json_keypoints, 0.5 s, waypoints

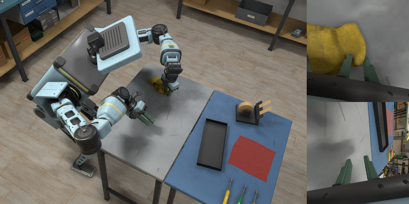R 517 -141 898, 77 0 -64, 64 0 77, 30. L 529 149 839, -8 6 -100, 80 -59 -9, 27. Base. Camera 757 -1000 2061, -17 64 -75, 94 32 6
{"right": {"points": [424.3, -141.5, 974.9, 500.8, -141.4, 879.1, 532.5, -141.6, 917.4]}, "left": {"points": [538.5, 141.9, 958.2, 548.2, 134.9, 836.5, 510.6, 162.6, 840.9]}, "base": [0.0, 0.0, 0.000]}

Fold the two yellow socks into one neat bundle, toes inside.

{"right": {"points": [424.7, -141.3, 974.8, 501.2, -141.2, 879.0, 532.9, -141.4, 917.2]}, "left": {"points": [530.3, 147.7, 956.7, 532.9, 146.3, 835.9, 509.8, 163.3, 838.6]}, "base": [0.0, -0.1, 0.000]}
